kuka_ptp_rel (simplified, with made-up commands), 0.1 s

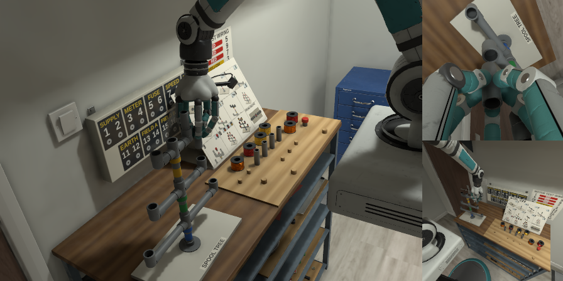R joints -5 19 112 14 50 -98, 538 88 306, -2 19 -98, -5 98 19, 14, tips 0 -16 146, 13 -4 147, 8 11 146, -10 12 146, -16 -5 146. Torso joints 861. Base. Camera 12 757 767, 51 -70 -50, -84 -54 -10

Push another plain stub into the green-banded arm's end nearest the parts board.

GRIP(0.0)
SET_little({little_x -0.1, little_y 0.0, little_z 1.0})
